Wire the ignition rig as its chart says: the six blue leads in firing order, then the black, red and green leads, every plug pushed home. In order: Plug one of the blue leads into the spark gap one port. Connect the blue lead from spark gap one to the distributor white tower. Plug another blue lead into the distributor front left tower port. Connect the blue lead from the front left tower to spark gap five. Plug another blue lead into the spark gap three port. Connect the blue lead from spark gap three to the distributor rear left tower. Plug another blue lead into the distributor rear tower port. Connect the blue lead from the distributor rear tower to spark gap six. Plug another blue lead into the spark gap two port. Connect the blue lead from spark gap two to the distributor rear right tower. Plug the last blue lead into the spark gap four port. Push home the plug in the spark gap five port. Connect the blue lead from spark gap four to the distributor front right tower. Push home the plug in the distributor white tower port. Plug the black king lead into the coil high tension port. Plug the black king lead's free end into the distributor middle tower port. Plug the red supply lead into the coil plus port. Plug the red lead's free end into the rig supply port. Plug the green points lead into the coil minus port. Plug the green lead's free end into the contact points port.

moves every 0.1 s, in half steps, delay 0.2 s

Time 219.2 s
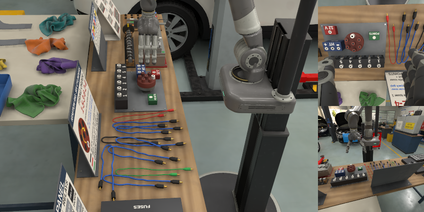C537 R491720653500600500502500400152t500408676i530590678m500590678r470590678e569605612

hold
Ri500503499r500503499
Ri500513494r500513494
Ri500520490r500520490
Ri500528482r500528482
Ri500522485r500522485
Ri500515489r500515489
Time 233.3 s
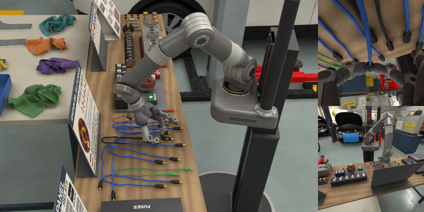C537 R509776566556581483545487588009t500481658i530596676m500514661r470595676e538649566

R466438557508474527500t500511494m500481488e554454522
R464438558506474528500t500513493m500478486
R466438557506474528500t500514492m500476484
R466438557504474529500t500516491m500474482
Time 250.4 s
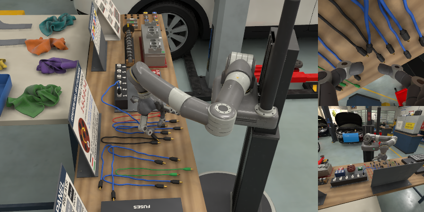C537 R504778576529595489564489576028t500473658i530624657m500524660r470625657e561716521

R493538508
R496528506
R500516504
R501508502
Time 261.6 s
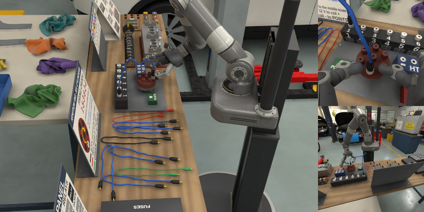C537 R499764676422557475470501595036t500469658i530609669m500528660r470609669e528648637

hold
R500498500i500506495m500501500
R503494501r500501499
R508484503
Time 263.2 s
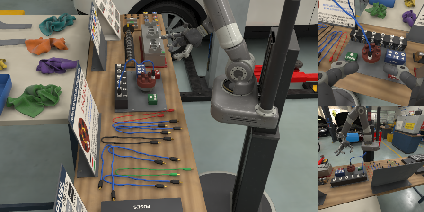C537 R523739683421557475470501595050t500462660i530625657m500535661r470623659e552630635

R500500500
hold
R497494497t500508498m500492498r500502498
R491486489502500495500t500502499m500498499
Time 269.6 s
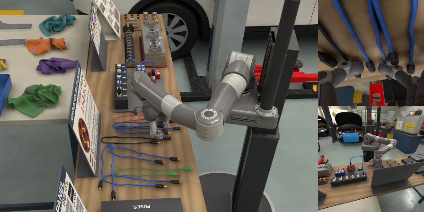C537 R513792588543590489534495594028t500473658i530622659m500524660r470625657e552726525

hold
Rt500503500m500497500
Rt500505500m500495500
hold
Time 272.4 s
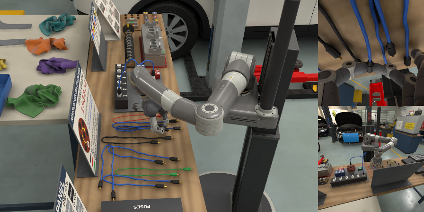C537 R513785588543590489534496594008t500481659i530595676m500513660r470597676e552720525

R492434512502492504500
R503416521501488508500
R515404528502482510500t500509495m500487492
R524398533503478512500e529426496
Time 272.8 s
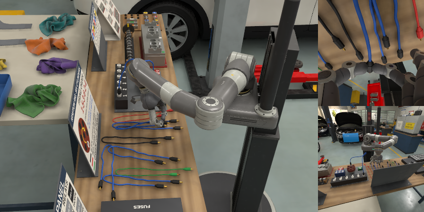C537 R511774590541591491530496595008t500481659i530594677m500513660r470595676e551713525

R526396534503476512500t500510494m500484491e532428499
R527398536501476513500t500512493m500482489e538422501
R527398536501478513500t500514492m500480487e537422505
R525404541501478513500t500515491m500478485
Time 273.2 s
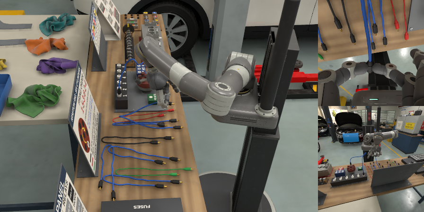C537 R516751598532595498514497599008t500481659i530594677m500513660r470595676e557696524

R521414547502478514500t500516489m500475483
R511438563499478518500
R500464579499480522500
R491484592499482527500
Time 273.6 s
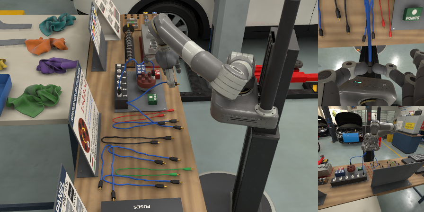C537 R521732608520598503498497600008t500482659i530594677m500513660r470595676e564680526

R487496598498484529500e448466541
R487500602496484530500e441456555
R485500603496484530500e446442570
R487500602494484531500e453428585
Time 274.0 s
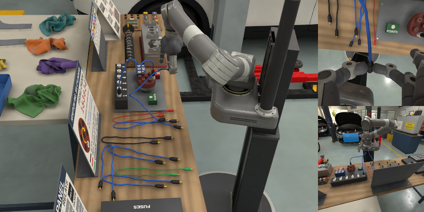C537 R518729628500600501485499599008t500482659i530594677m500513660r470595676e557669534

R487500602494484531500
R486502605494484531500
R485502603492484532500
R487500593493486527500
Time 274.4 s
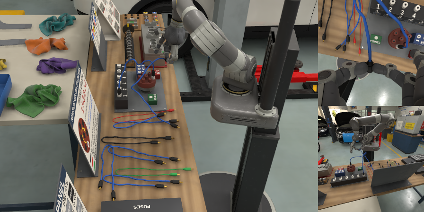C537 R515729650478597493472501596008t500482659i530594677m500513660r470595676e546653554

R489500582494490525500
R488500571495490522500
R489502558495492518500
R490504546494494516500
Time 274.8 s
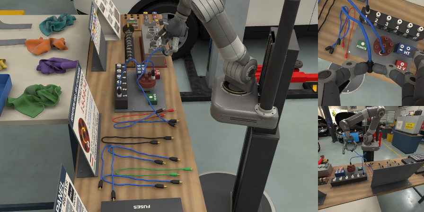C537 R511729669461590483462501593008t500482659i530594677m500513660r470595676e546634585

R489504540494494516500
R489506534495492518500e503494571
R485516520492492521500e485506564
R477526504487492525500e474516564
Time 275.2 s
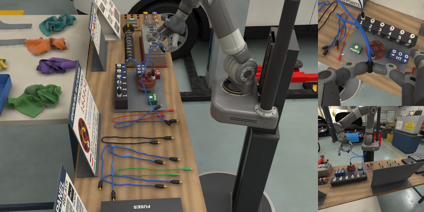C537 R509730679452584475456502590008t500482659i530594677m500513660r470595676e551628606

R474534485484490527500t500515491m500478486e475518566
R475538474483490530500t500516490m500475484e477520567
R475540469483490530500
R475542468482490528500
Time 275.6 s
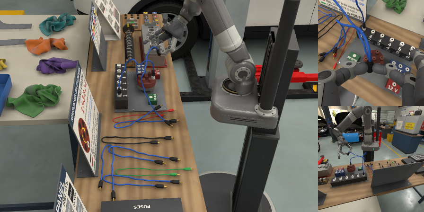C537 R504736678440570462448502586008t500482659i530594677m500513660r470595676e546631621

R473544470479492527500t500517489
R477544473480492524500e477540576
R481546478484492518500
R486546484489496514500
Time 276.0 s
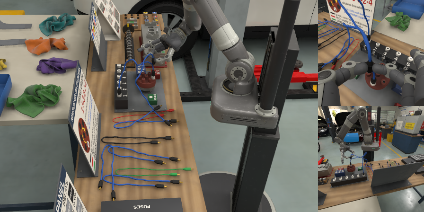C537 R498745671430551449442502581008t500481659i530594677m500513661r470595676e540637636

R493546490494498507500t500518489m500474483
R500542496
R503530501
R503518503
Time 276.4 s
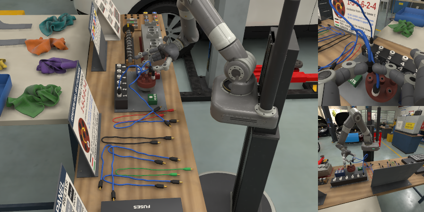C537 R495754668428541443439503579008t500481659i530594677m500512661r470595676e535646648

R505510506
hold
hold
R506504504
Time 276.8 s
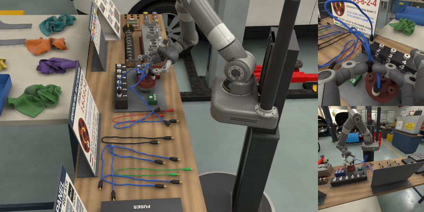C537 R495757667428541443439502579008t500481659i530594677m500512661r470595676e533648650

hold
R505506506
R506510508
R508514507502500499500
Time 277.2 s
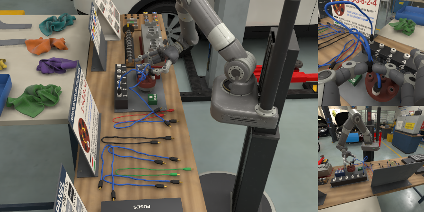C537 R495757667428541443439502579008t500481659i530594677m500512661r470595676e533648650

R508512507
R507510506t500519488m500473481
R507508506499502498500
hold
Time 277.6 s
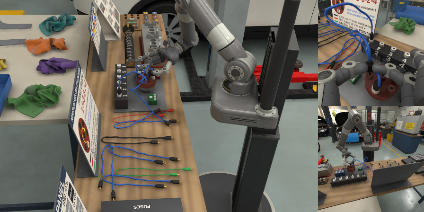C537 R495759668429541443438501579007t500482659i530594677m500512661r470595676e533649651

hold
hold
R506504508
R507506510
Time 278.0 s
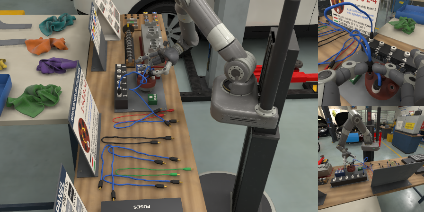C537 R495759668428542444439501579007t500482660i530594677m500512662r470595676e533650651

R508508507
R507510506
R507512506
R507514506
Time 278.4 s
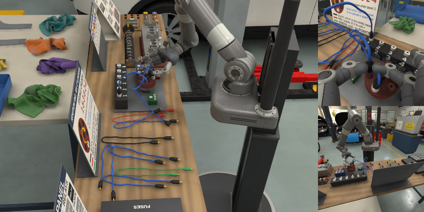C537 R495760668429542444439501579007t500482660i530594677m500512662r470595676e533650652

hold
R507508506
hold
hold
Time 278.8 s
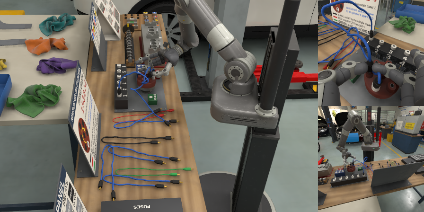C537 R495761668428542444439501579007t500482660i530594677m500512662r470595676e532651652

R504512505
R503516501
R503520501
R503520503
R503522503
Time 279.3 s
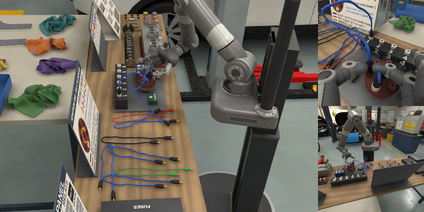C537 R495762668428542444439501579007t500482660i530594677m500512662r470595676e532652652

R503524503
R503522503
hold
R503512503
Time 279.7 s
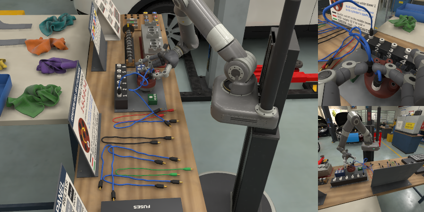C537 R495763668428541444439501579007t500482660i530594677m500512662r470595676e531653654

R503510503e493508499
R503508501
R503504501
hold
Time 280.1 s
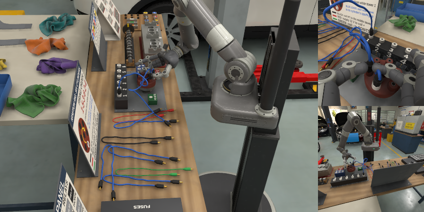C537 R495763668428542444439501579007t500482660i530594677m500512662r470595676e531653653

hold
Rt500516490i500503498m500477484r500503498
Rt500502497i500515492m500494493r500514492
Rt500487500i500522487m500515499r500524485
Rt500481501i500522486m500523500
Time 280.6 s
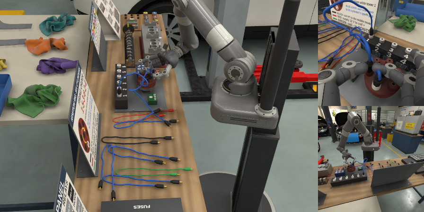C537 R495763668428542444439501579007t500482660i530595676m500512662r470596676e530653653

Rt500478502i500516489m500527501r500515490
Rt500487501i500512491m500523501r500509493
Rt500495500m500516500r500507495
Rt500500499m500511500
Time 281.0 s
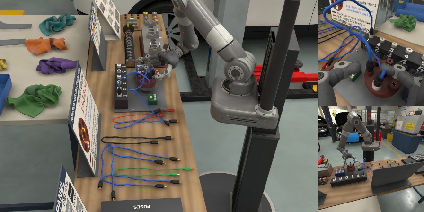C537 R495764668428542444439501579044t500465660i530620661m500532661r470620661e530653653

R503502503
R503496503m500504501
R508486507m500502501
R516476512m500499501
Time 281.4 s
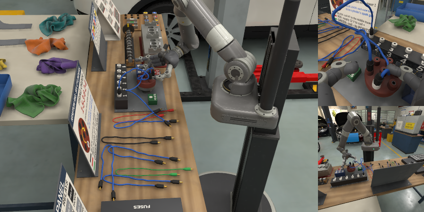C537 R496763668428542444439501579057t500462659i530624658m500543660r470625657e531653653

R526466519m500497501
R536456527m500494500
R547452536m500493500
R554452542m500494499
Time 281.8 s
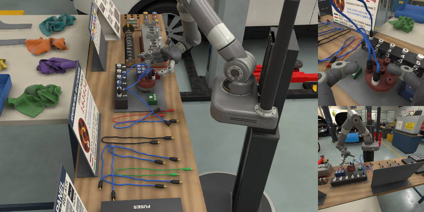C537 R500757672428542444439502579057t500463660i530624658m500543662r470625657e534650653

R557454544
R558456546e542484521
R551462541e534490518
R536474527
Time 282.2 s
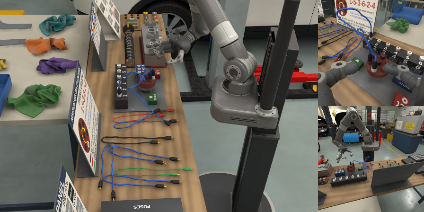C537 R512747681428542444439502580050t500463659i530624658m500536661r470625657e545643656

R520486515
hold
hold
hold
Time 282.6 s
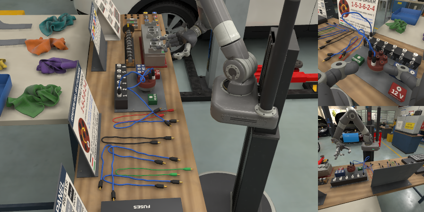C537 R519742686428542444439502579050t500463659i530624658m500536661r470625657e551641659

hold
R495494494503502497500t500507499m500491499
R489488485507506492500t500500501m500497499
R480478470512510488500t500505499i500498502m500489496r500497503e514450424
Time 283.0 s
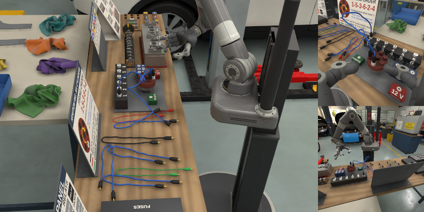C537 R518742686429542444439502579050t500463659i530624658m500536661r470625657e551642659

R473470459516512482500t500503499i500501499m500497499r500500499e545430399
R473466459517512479500t500508499i500501499m500495500r500500499e568428393
R475468463517512479500t500505499m500498500r500501499e586436402
R474470466516514482500t500501500m500499501r500502499e603446412
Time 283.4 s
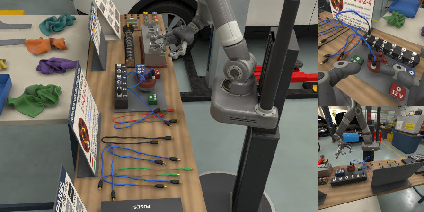C537 R514737680430555454446500584037t500467658i530623658m500527659r470623658e555632644

R475470463515514480500t500501499i500501499m500496499r500500501
R474472461514514478500t500499500m500500501r500499500
R473472464514514478500t500502499m500496499r500499501
R474472466515514480500t500507498i500498501m500490496r500496503e612492472
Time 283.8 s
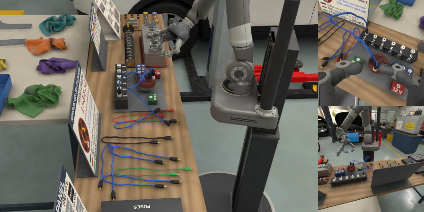C537 R508731672435569468454498589031t500471658i530623659m500525660r470625657e576620625

R474470466513514481500t500501500i500502498m500499500r500501499e584498473
R470468463514516478500t500504499i500501499m500496499r500497503e558502472
R467468460514516476500t500499501i500505496m500506503r500503498e534502474
R469468459511516475500i500505496
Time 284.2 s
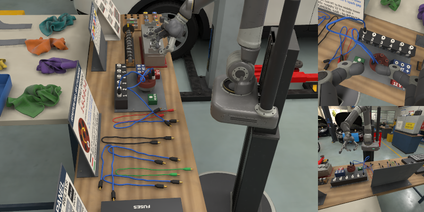C537 R502725664444581482464496593022t500474657i530619662m500520658r470622659e599618618

R470470458511518475500i500505496
R480474450511520475500
R496478436508522474500
R516484423506524475500r500502498
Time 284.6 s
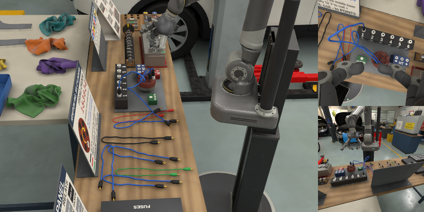C537 R496718655459591497475492597027t500474658i530624658m500524660r470623658e604618613

R538492413507528477500
R552500406505530478500
R555504403503530477500
R548514411500530476500
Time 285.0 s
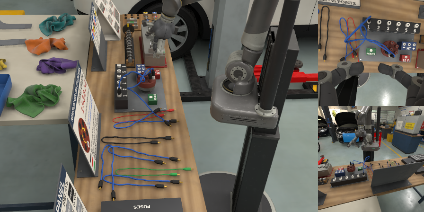C537 R502715638475597509493489599028t500473658i530625657m500525660r470623659e609619608

R539532426498530477500
R529554443496530477500
R517574460495532480500
R509586467495532480500
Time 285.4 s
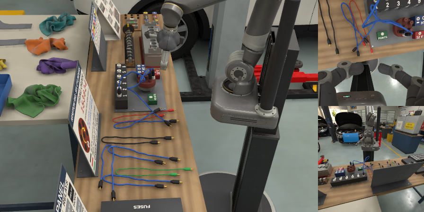C537 R512720620493599514514487598028t500473658i530625657m500525660r470623659e610619605

R507590471496532482500
R506590473494532483500
R506588475493532484500
R506588475493530485500
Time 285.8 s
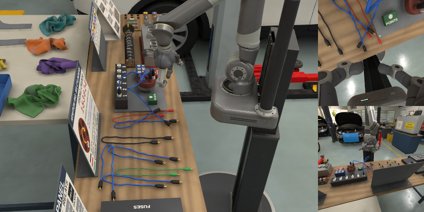C537 R514739613511599512536485592028t500473658i530625657m500525660r470623659e593617609

R506588475493530485500
R506584475492530486500
R504580480493524490500
R503566488495516494500
